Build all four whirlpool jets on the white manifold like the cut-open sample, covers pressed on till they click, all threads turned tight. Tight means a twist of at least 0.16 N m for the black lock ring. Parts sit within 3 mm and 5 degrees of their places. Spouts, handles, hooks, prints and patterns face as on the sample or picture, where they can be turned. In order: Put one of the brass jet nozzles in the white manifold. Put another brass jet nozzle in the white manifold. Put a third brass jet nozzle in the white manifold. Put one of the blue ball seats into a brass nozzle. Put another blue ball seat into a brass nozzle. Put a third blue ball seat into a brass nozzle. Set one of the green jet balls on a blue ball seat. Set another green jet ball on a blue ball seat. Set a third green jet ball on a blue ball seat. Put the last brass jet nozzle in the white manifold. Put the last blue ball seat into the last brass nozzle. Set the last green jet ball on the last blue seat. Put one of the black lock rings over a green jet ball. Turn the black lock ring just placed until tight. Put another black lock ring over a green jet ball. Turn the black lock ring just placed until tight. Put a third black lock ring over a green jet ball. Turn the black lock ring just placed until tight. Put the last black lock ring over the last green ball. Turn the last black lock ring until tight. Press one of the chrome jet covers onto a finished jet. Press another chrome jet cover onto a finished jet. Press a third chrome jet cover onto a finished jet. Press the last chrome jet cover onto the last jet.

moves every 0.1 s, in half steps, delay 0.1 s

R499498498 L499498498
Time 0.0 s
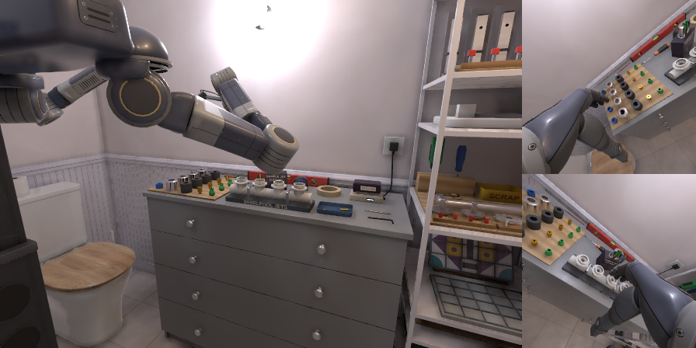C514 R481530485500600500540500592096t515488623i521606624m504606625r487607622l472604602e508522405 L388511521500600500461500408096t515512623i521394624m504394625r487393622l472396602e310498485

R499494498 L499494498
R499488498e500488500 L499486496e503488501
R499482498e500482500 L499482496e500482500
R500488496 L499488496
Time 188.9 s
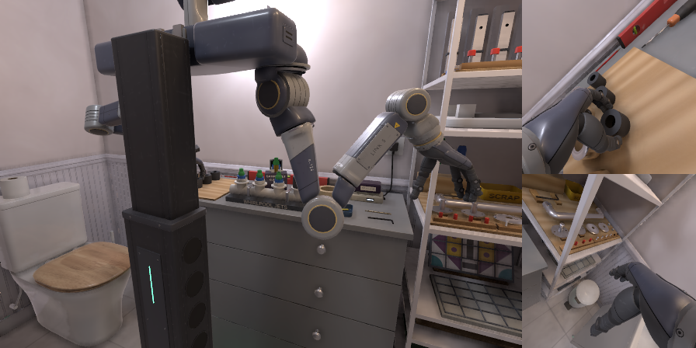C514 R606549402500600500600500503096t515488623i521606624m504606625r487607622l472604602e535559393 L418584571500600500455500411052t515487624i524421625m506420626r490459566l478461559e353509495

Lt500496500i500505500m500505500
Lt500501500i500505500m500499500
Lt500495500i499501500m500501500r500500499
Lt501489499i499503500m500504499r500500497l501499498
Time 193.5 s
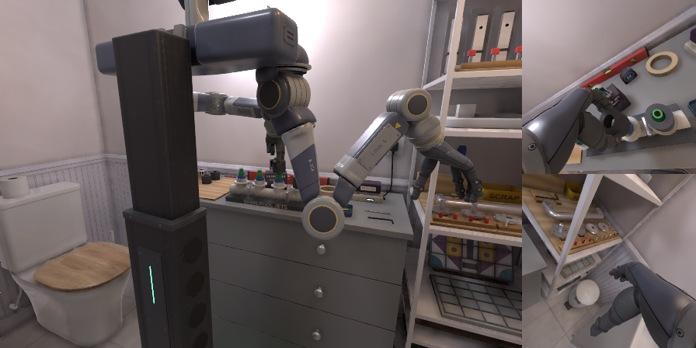C514 R606549402499600500600501503096t515488623i521606624m504606625r487607622l472604602e535559393 L517553515500600500486500401045t515485624i524425625m507424625r490458556l478458551e451495535

L497536499
L497532499
L497524499
L497518499
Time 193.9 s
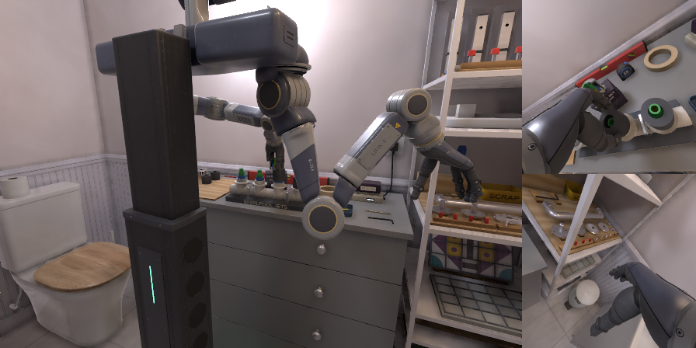C514 R606549402499600500600501503096t515488623i521606624m504606625r487607622l472604602e535559393 L517561515500600500487500401045t515485624i524425625m507424625r490458556l478458551e451499534

L497514499t502484498i498507499r499499500
L497510499500502500500
L497504499500512500500e495494503
L496502500500526500500
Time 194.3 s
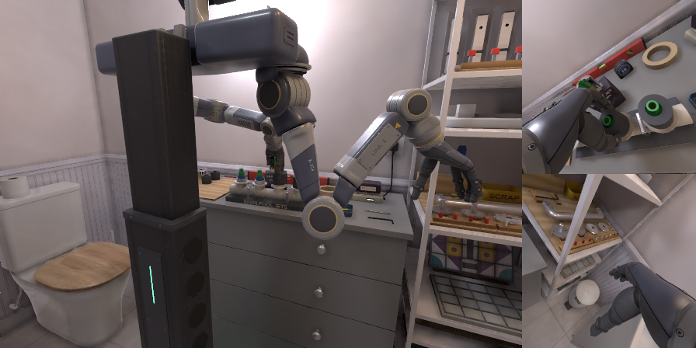C514 R606549402499600500600501503096t515488623i521606624m504606625r487607622l472604602e535559393 L517564515500600500485500401045t515485624i523425625m507424625r490457556l478458551e451499535

L496502500500546500500
L497502499500566500500e444478522
L497502499500586500500e421468526
L496502500500600500500e409462524
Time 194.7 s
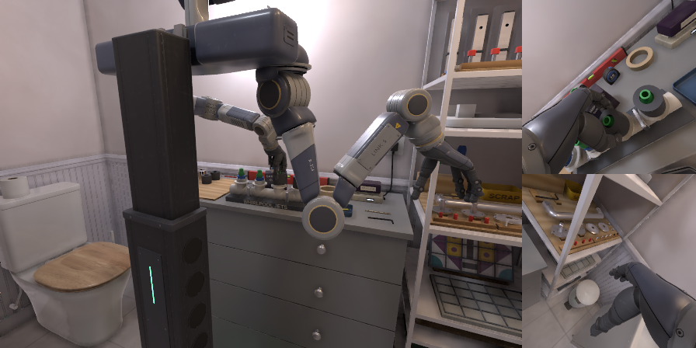C514 R606549402499600500600501503096t515488623i521606624m504606625r487607622l472604602e535558393 L517564515500600500447500415045t516485625i523425625m506424625r490457556l478458551e439495539

L496502500499600498500
L495504498500594500500t499484497i500508499m500507498e432458508
Re501500502 L495504498500580500500e469438500
L496502500499560498500
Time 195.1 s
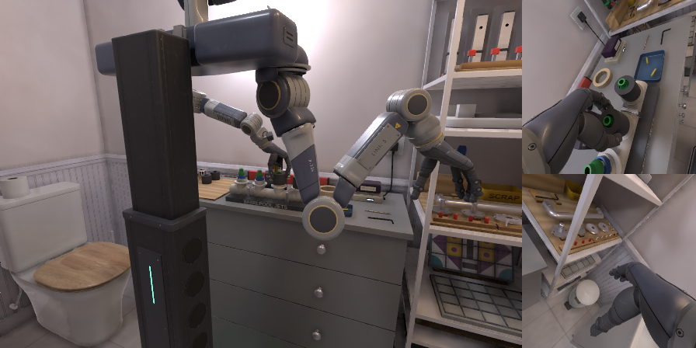C514 R606549402500600500600500503096t515488623i521606624m504606625r487607622l472604602e536559393 L517564515499600500406500465045t517484624i524424625m506424625r489457556l478458551e426488541

L496502500499548498500e497454495
L496502500500546500500
L496502502500546500500
L496502502500550500500e471570510
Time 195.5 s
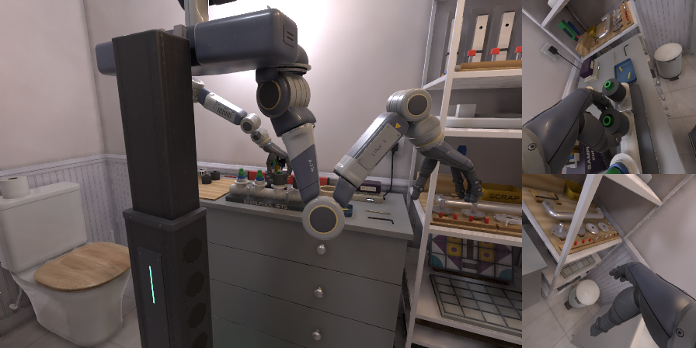C514 R606549402499600500600501503096t515488623i521606624m504606625r487607622l472604602e535559393 L517564515500600500400500505045t516484624i524424625m506424625r489457556l478458551e426477540

Re502502499 L496502502500552500500e469610509
L496502502500554500500e485610501
L498502501500558500500e501600493
L496502502500576500500t499485498
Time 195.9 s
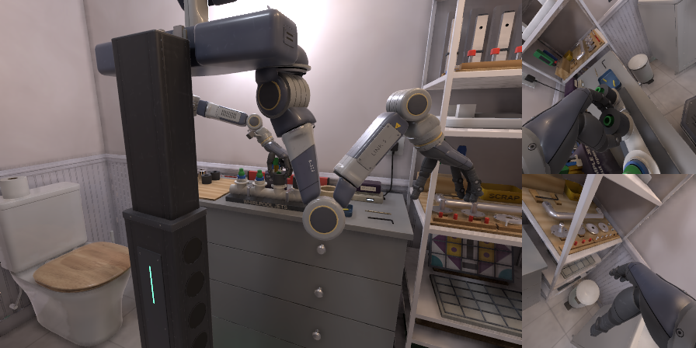C514 R606548402500600500600500503096t515488623i521606624m504606625r487607622l472604602e535559393 L517564515500600500412500548045t516484624i524424625m507424625r489457556l478458551e421501541

L496502502500594500500
L496502502500602500500
L496502502500602500500e601500482
L497502499501588502500
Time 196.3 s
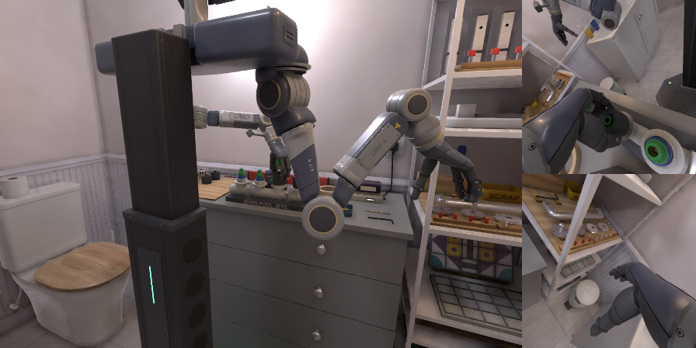C514 R606549402499600500600501503096t515488623i521606624m504606625r487607622l472604602e535559393 L517564515500600500463500593045t516484624i524424625m507424625r489457556l478458551e438506538

L497502499501566502500
L496502502500536500500
hold
hold
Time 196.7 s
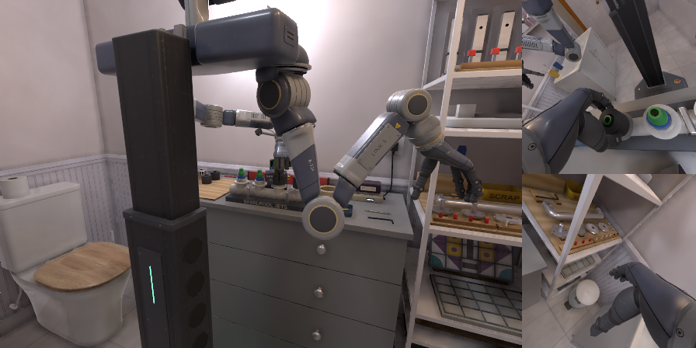C514 R606549402499600500600501503096t515488623i521606624m504606625r487607622l472604602e535559393 L517564515500600500503500600045t515484624i524424625m507424625r489457556l478458551e447506535

hold
L498502501500498500500t499489499i499507499m500506499
L498502501500496500500t500496500i500502500m500502500
Lt500501500i500499500m500499500
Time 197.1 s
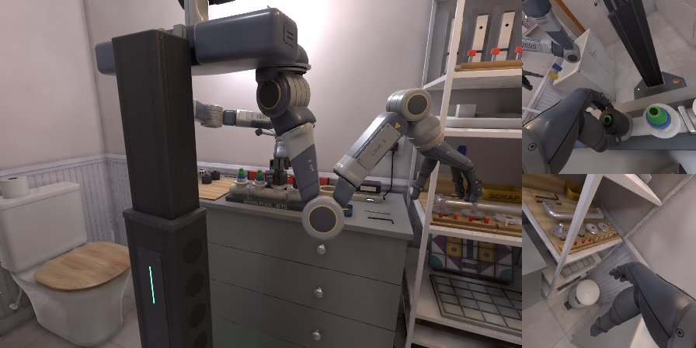C514 R606549402500600500600500503096t515488623i521606624m504606625r487607622l472604602e535559393 L517564515500600499502501600045t515484624i524424625m507423625r489457556l478458551e447506535

L498502501502498499500t500502500i500498500m500498500
L498502501500492500500t500503500i500497500m500497500
L496500500500484500500t500504500i500496500m500496500
L496498500500464500500t500504500i499494500m500496500r500502503l500502503e463500512
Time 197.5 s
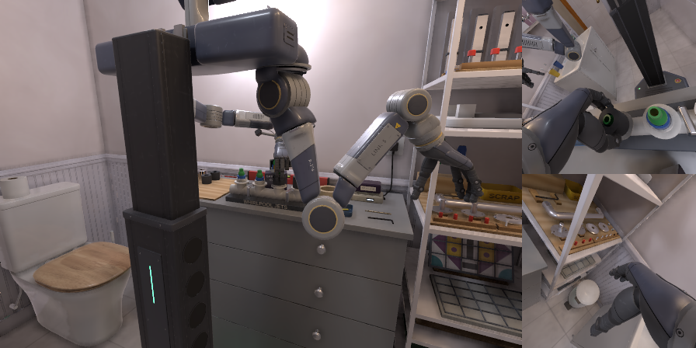C514 R607549402499600500600501503096t515488623i521606624m504606625r487607622l472604602e535559393 L517565515500600500497500600051t515487624i525421625m507420625r489457556l478458551e445506536

L497498499500440500500i499496500r501503504l500501503
L496498500500416500500t500501500r500500505l501502505e415504518
L495498498500402500500r500500503l501501503
L496496497499406498500l501502503e420486511
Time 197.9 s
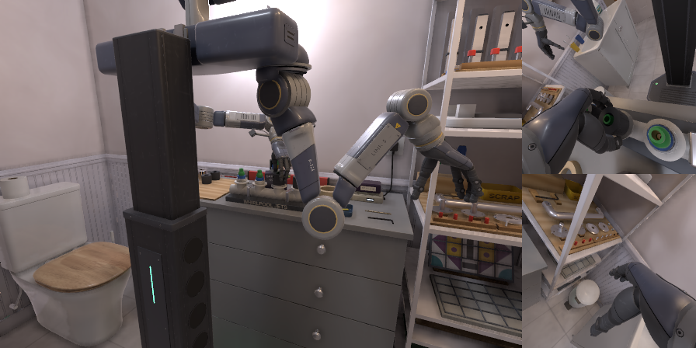C514 R606549402499600500600501503096t515488623i521606624m504606625r487607622l472604602e535559393 L517565515499600500448499585058t515490624i524416625m507417625r490459561l478460555e428507539

L498496496499416498500r500500502l501501503e445460510
L499498498500424500500r500500502
L499500498500434500500r500500502e483444506
L499498498499442498500r500500502l500500501e502434504
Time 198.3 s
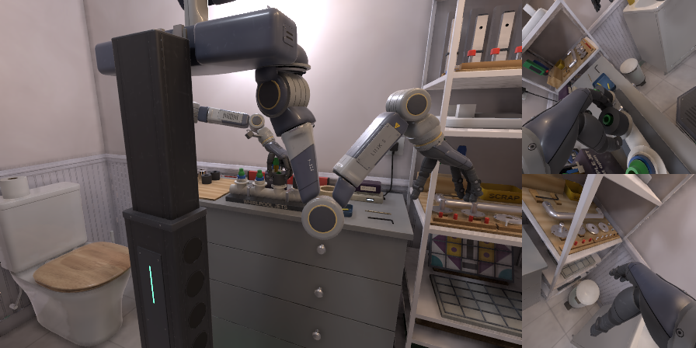C514 R606549402500600500600500503096t515488623i521606624m504606625r487607622l472604602e535559393 L517565515499600500408499538058t515490624i524416625m507417625r490459564l479461558e420496541

L497498499499446498500i500501500l500500501e512432501
L496500497500446500500
L496500497498444501500r500501501
L499498498500442500500
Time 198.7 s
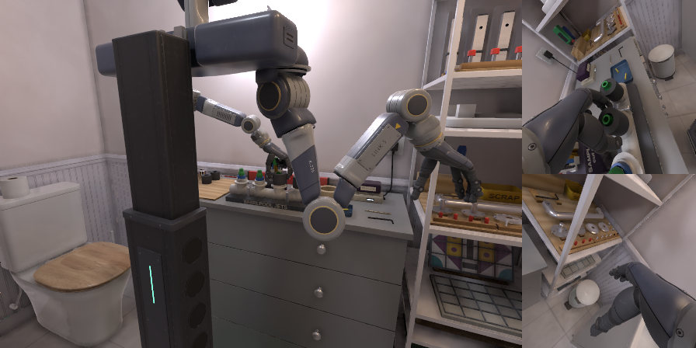C514 R606549402499600500600500503096t515488623i521606624m504606625r487607622l472604602e536559393 L517565515499600500400499498058t515490624i524417625m507417625r490459565l479461559e422487541

L500498500500442500500
L498498501500428500500
L498498501500408500500e565542492
L500498500502396499500
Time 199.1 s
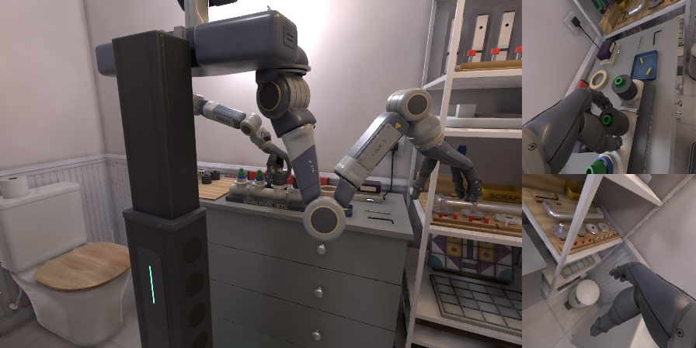C514 R606549402500600500600500503096t515488623i521606624m504606625r487607622l472604602e536559393 L517565515499600500410499456058t515490624i524417625m507417625r490460566l479461559e426493541

L499500498502392499500e601540473
L499500498500404500500
L497500499501424502500e570524471
L495502498501452502500
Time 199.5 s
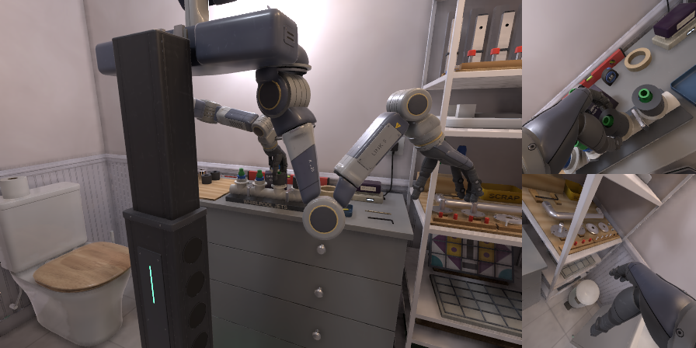C514 R607549402499600500600501503096t515488623i521606624m504606625r487607622l472604602e535559393 L518564515501600500472500404058t515490624i524417625m507417625r490460566l479461559e449503535

hold
hold
L497500499500500500500
L497500499t500499500i500501500m500501500
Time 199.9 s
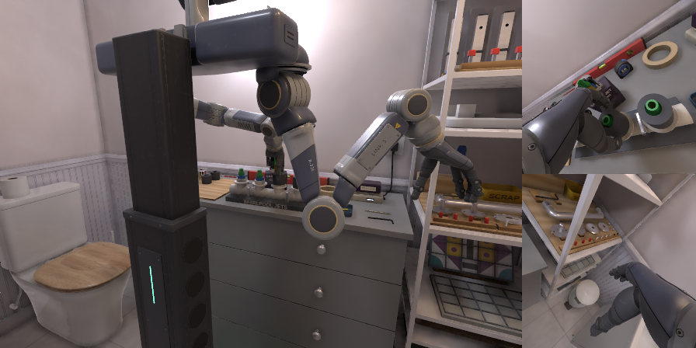C514 R606549402500600500600500503096t515488623i521606624m504606625r487607622l472604602e535559393 L517565515500600500486500401058t515490624i524417625m507417625r490460566l479461559e451504534

L497498499500502500500t500495500i500505500m500505500
L497498499500504500500
L497500499500504500500t500495500i500505500m500505500
Lt500501500i500505500m500505500
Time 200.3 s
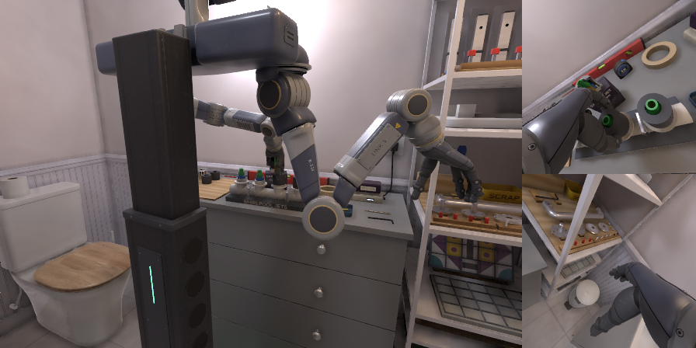C514 R606549402499600500600501503096t515488623i521606624m504606625r487607622l472604602e535559393 L517565515500600500485500401050t515487624i524421625m507421625r490460566l479461559e451504534

L497498499500504500500t500501500i500505500m500505500
L497498499500510500500t500499500i500501500m500501500
L496500497500528500500t500492499i500502499m500502499r500500499
L496500497500552500500t501487499i499505499m500505499r500500497l500500498e456480520
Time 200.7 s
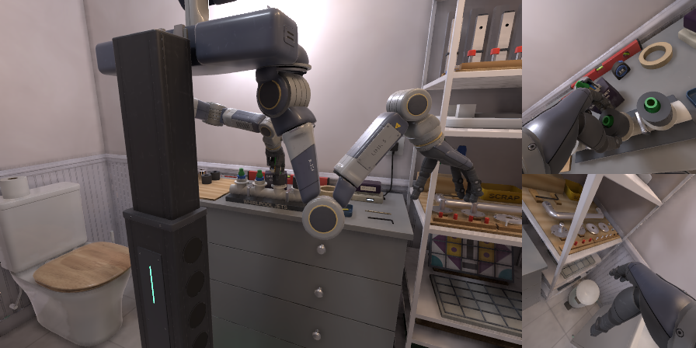C514 R607549402499600500600501503096t515488623i521606624m504606625r487607622l472604602e535559393 L517565515500600500474500403048t515486624i524424625m506424625r490460566l479461559e448503535

L497498499499576498500t501485498i499508499m500507498l501500497
L497498499499594498500t501487498r500500497e411466527
L497498499500600500500t500486498i499509499m500508498r500500497l501499497
L496500497500600500500e421458513
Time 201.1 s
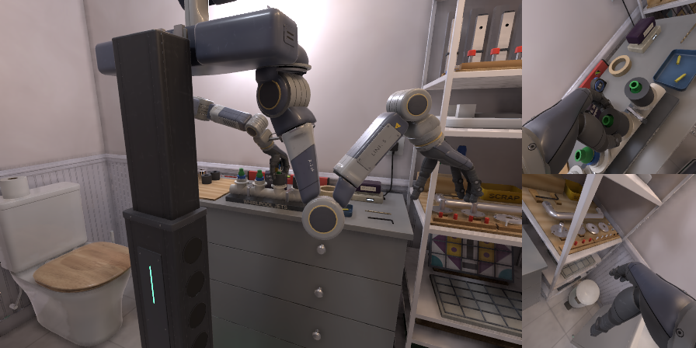C514 R606549402500600500600500503096t515488623i521606624m504606625r487607622l472604602e535559393 L517565515499600500420500440045t516485624i524424625m506425625r490460562l479461556e431496541

L496500497499590498500r500500497l500500498
L496498497497570499500l500500498e471442501
L495498498498554501500r500499497l500500498e496440497
L495498498500550500500
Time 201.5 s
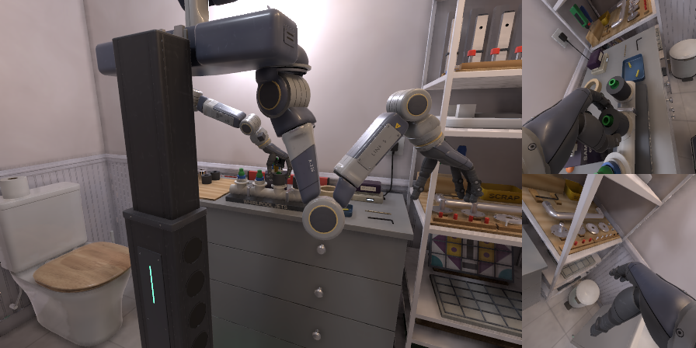C514 R606549402499600500600501503096t515488623i521606624m504606625r487607622l472604602e535559393 L517565515500600500401500488045t515484624i523424625m507424625r490460559l479461553e423487541

L496500500500550500500r500499498l500499499
L496498502500548500500
L496498502500550500500e479576504
L496498500498552501500r500499499l500499499e482602500
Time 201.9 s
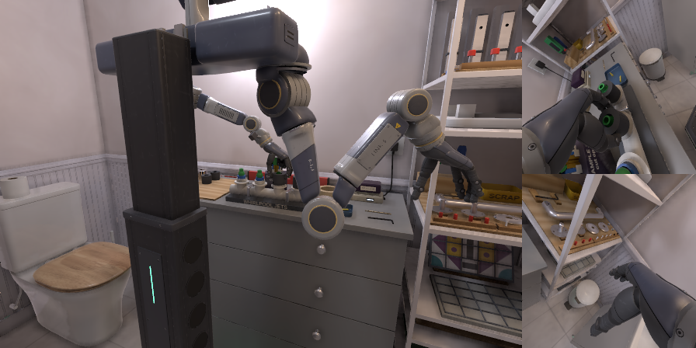C514 R606549402499600500600501503096t515488623i521606624m504606625r487607622l472604602e535559393 L517565515500600501405500531045t516484624i523424626m507424625r490459557l478460552e421490541

L496498500498554501500e501598493
L496498502500568500500e522592486
L496500500501586502500r499499499
L496500500499600503500
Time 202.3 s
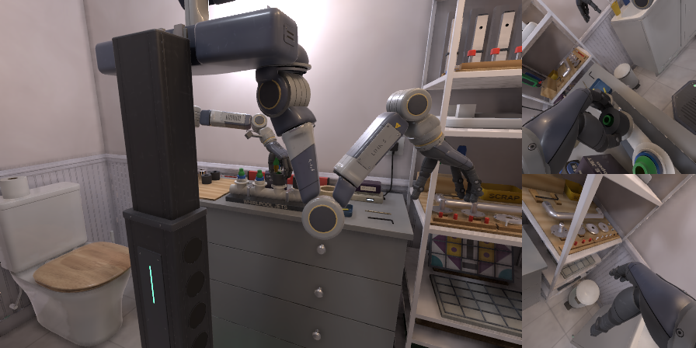C514 R606549402500600500600500503096t515488623i521606624m504606625r487607622l472604602e535558393 L517565515501600501427500568045t516484624i524423626m507424625r490458556l478459551e422505540

L496500502499606503500e599500483
L496500500498594501500
L496498500501572502500
L495498503501544502500
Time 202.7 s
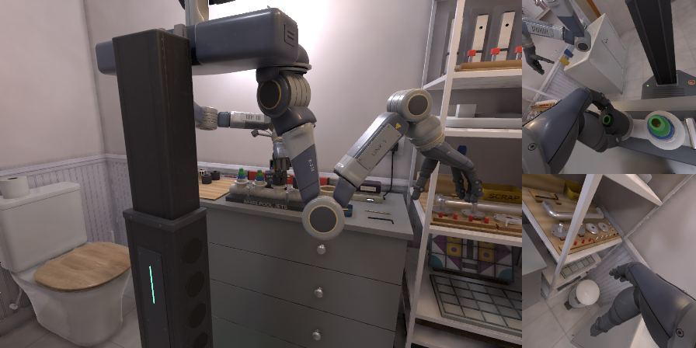C514 R607549402499600500600501503096t515488623i521606624m504606625r487607622l472604602e535559393 L517565515501600500495500600045t516484624i523424626m507424625r490458556l478459551e444508536

L495498503501518502500
Lt498487498i500510498r500499500l500499500
hold
L496498502t499488498i500509498
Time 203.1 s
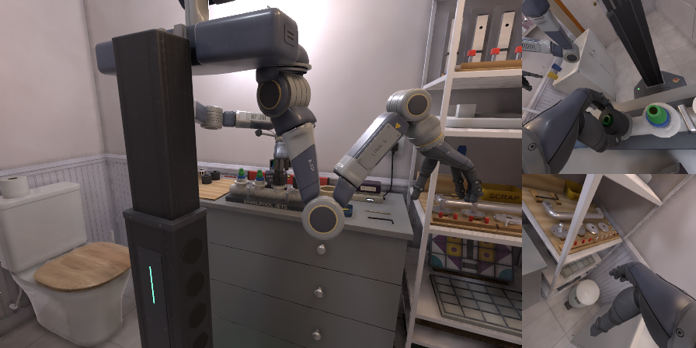C514 R606549402499600500600500503096t515488623i521606624m504606625r487607622l472604602e535559393 L517565515501600500503500600045t514484624i524424625m507424625r490457556l478458551e447507535

L496498502501498502500t501495500i499504500m500504500
L496498502501494502500t501500500i499499500m499500500r500501500l500501500e501496502
Lt501502500i499498500m500499500e501494502
Lt501503500i500497500m500498500
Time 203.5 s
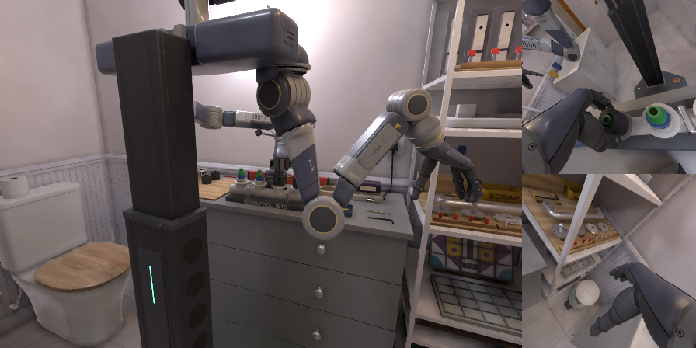C514 R606549402500600500600500503096t515488623i521606624m504606625r487607622l472604602e535559393 L517565515500600500501500600048t514485624i524422626m506422626r490457556l478458551e446507535

L497500499498494501500t501504500i500497500m500497500
L497500499498488501500t500504500i500495500m500495499r500501502l501500501
L496498497500470500500i500497500r500502506l501500503
L496498497500448500500l501503504e445506515
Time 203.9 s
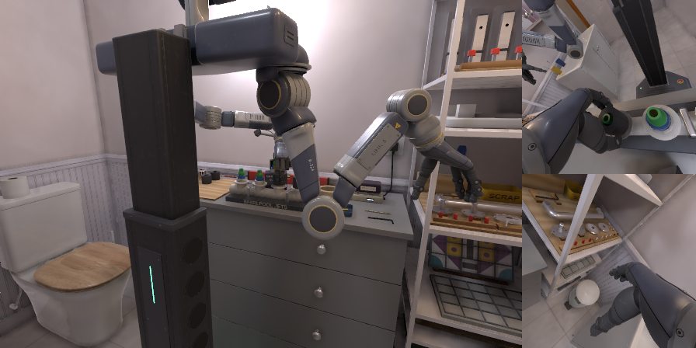C514 R607549402499600500600501503096t515488623i521606624m504606625r487607622l472604602e535559393 L517565515500600500494500600057t515489624i524417626m506417625r490459557l478459552e445507535

L495498498500424500500l501502505
L496498500500404500500m500501500r500500502l500500503e407504516
L497498499500404500500r500500502l500500503
L496498497500414500500r500500502e436474510
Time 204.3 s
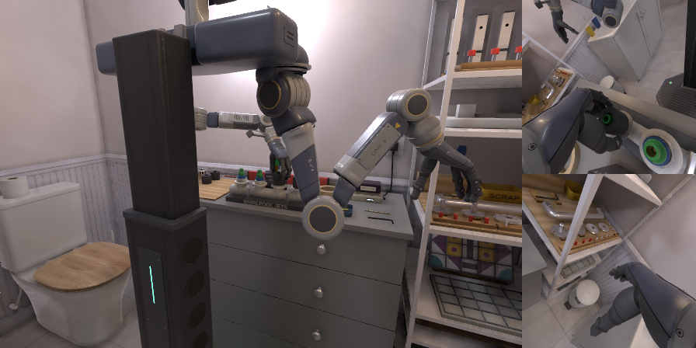C514 R606549402500600500600500503096t515488623i521606624m504606625r487607622l472604602e535559393 L517565515499600500430499572058t515490624i524417626m506417625r490460563l478460557e425508539

L499498498499420498500r500500502l500500502e454454510
L499498498499430498500r500500502l501500502
L499498498500438500500l501500501e492446506
L499498498500440500500r500500501e507438505
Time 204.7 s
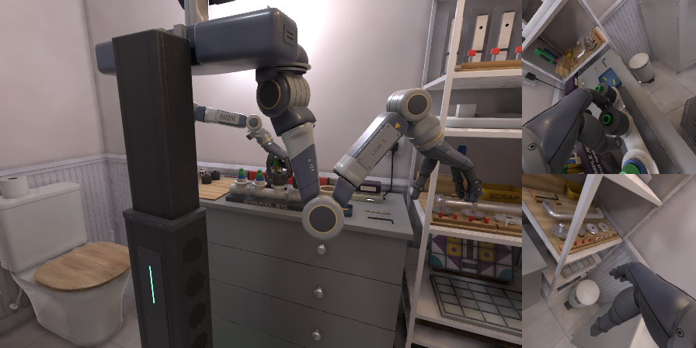C514 R606549402499600500600501503096t515488623i521606624m504606625r487607622l472604602e535558393 L517565515500600500405500531058t515490624i524417626m506417625r490460565l479461559e419500541

L496498497500440500500
L498500496497440499500
L499500498499438498500
L498498501500434500500
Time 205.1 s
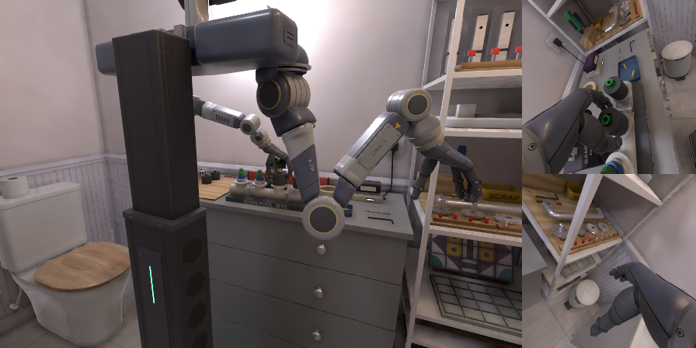C514 R606549402499600500600501503096t515488623i521606624m504606625r487607622l472604602e535559393 L517565515500600500402500480058t515490624i524417626m506417625r490460566l479461560e421495541

L498498501500418500500e546540494
L500498500500402500500e577538488
L502498499502394499500
L500500500502394499500e604536470
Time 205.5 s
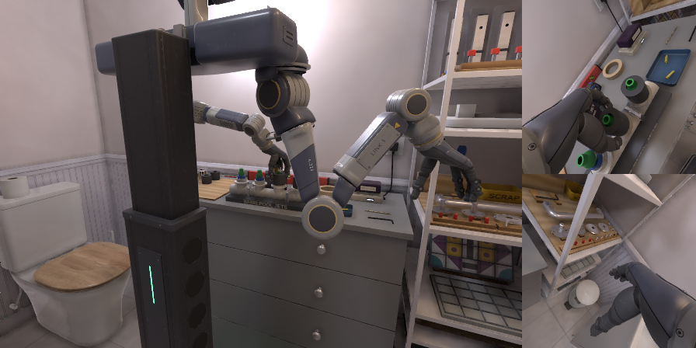C514 R606549402500600500600500503096t515488623i521606624m504606625r487607622l472604602e535559393 L517565515501600499438500421058t515490624i524417626m506417625r490460566l479461560e436504539

L497500499501410502500
L496500497501432502500
L495500498501460502500
hold
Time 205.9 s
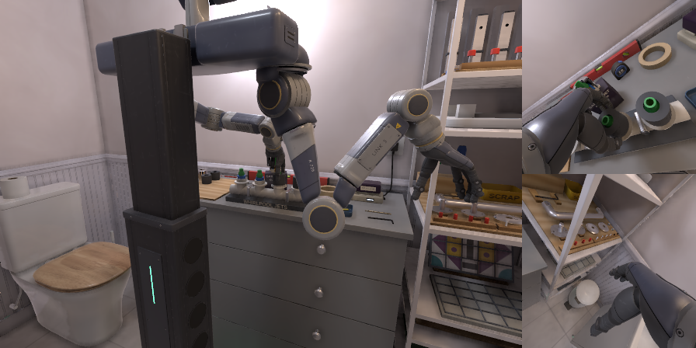C514 R607549402499600500600501503096t515488623i521606624m504606625r487607622l472604602e535559393 L517565515500600500484500401058t515490624i524417626m506417625r490460566l479461560e448509534

hold
hold
L499500498500504500500t500496500i500503500m500503500
L499500498500506500500t500495500i500505500m500505500
